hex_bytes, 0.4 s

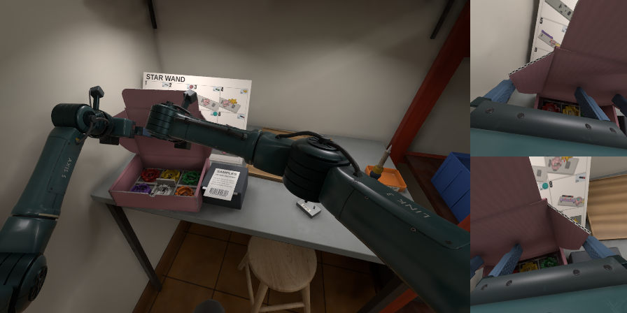R -118 346 538, 13 65 75, 99 0 -17, 110. L -322 345 561, 8 64 76, 99 1 -11, 110. Base. Head -6 38. Camera 1328, 0 62 79, 100 0 0

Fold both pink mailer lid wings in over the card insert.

7F57F07F37E17FA82B0177F28087F183D7F37E2030800800800800800
